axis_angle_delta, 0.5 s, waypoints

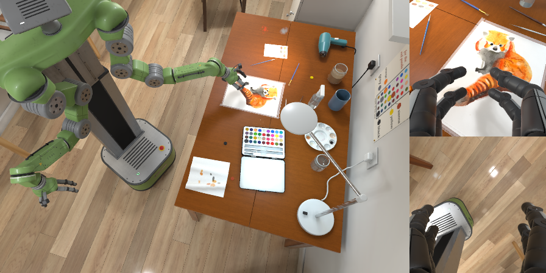R 190 -457 139, 10 -4 -99, -42 -91 -1, 126, tips 18 -74 147, 18 74 147, -18 74 147, -18 -74 147. L 474 617 82, 46 55 -70, 78 -63 1, 34, tips 18 25 147, 18 -25 147, -18 -25 146, -18 25 147. Base. Camera 911 -217 1352, -28 30 -91, 78 63 -3

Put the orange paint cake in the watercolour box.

right position: 0.0 0.0 0.0
left position: -12.1 11.4 -1.7; rotation: 0.08 -0.01 1.00 26.8; gripper: 3.4; thumb: 0.0 0.0 0.0; index: 0.0 0.0 0.0; middle: 0.0 0.0 0.0; ring: 0.0 0.0 0.0
base: 0.0 0.0 0.0
